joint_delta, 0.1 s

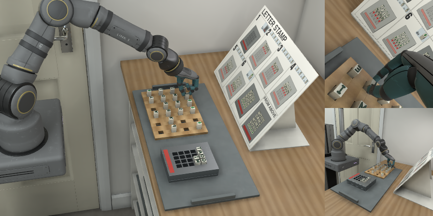R joints -47 39 -45 96 44 23 -19, 590 101 42, 0 0 -100, 100 0 0, 3, tips 13 28 105, 13 51 105, 6 36 62. Torso joints 534. Base. Camera 232 -1017 913, 19 76 -63, 98 -22 3

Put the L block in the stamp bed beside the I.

R488490481496486517512498t501511496i501490497m500500497 B500500500
